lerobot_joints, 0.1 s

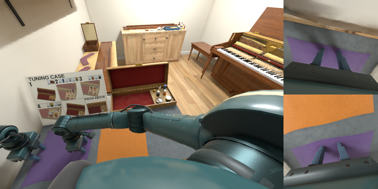R joints 53 -13 -76 53 49 -85 -6, 436 117 13, 0 0 -100, -94 35 0, 42. L joints 69 45 -98 72 -98 65 -81, 510 318 13, 0 1 -100, 94 -35 0, 41. Torso joints 483. Base. Camera 98 -42 595, 63 -36 -69, -50 -87 0
{"right_j1.pos": 53.1, "right_j2.pos": -12.8, "right_j3.pos": -76.3, "right_j4.pos": 53.1, "right_j5.pos": 48.6, "right_j6.pos": -84.6, "right_j7.pos": -6.3, "right_grip.pos": 38, "left_j1.pos": 69.1, "left_j2.pos": 45.0, "left_j3.pos": -97.5, "left_j4.pos": 72.0, "left_j5.pos": -98.4, "left_j6.pos": 64.5, "left_j7.pos": -80.7, "left_grip.pos": 38, "t1.pos": 482.5, "forward.pos": 0.0, "left.pos": 0.0, "turn_left.pos": 0.0}

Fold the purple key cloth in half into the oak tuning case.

{"right_j1.pos": 53.0, "right_j2.pos": -12.6, "right_j3.pos": -76.5, "right_j4.pos": 53.3, "right_j5.pos": 48.2, "right_j6.pos": -84.3, "right_j7.pos": -5.9, "right_grip.pos": 34, "left_j1.pos": 68.9, "left_j2.pos": 45.0, "left_j3.pos": -97.5, "left_j4.pos": 71.9, "left_j5.pos": -98.1, "left_j6.pos": 64.3, "left_j7.pos": -80.9, "left_grip.pos": 34, "t1.pos": 481.8, "forward.pos": -0.1, "left.pos": -0.1, "turn_left.pos": 0.0}
